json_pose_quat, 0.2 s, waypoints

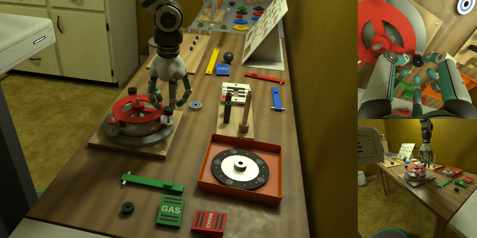R 554 148 128, 0 0 -100, 92 -40 0, 46, tips 0 -32 146, 29 -9 146, 18 25 146, -18 24 147, -29 -9 146. Camera 787 -616 613, -21 80 -56, 96 27 2
{"arm": {"position": [0.554, 0.148, 0.128], "rotation": [0.002, 0.837, 0.547, 0.000], "gripper": 0.046, "thumb": [0.000, -0.032, 0.146], "index": [0.029, -0.009, 0.146], "middle": [0.018, 0.025, 0.146], "ring": [-0.018, 0.024, 0.147], "little": [-0.029, -0.009, 0.146]}}

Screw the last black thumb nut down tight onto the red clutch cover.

{"arm": {"position": [0.554, 0.129, 0.145], "rotation": [-0.002, 0.797, 0.604, 0.001], "gripper": 0.050, "thumb": [0.000, -0.033, 0.146], "index": [0.031, -0.010, 0.146], "middle": [0.019, 0.027, 0.146], "ring": [-0.019, 0.026, 0.147], "little": [-0.031, -0.010, 0.146]}}
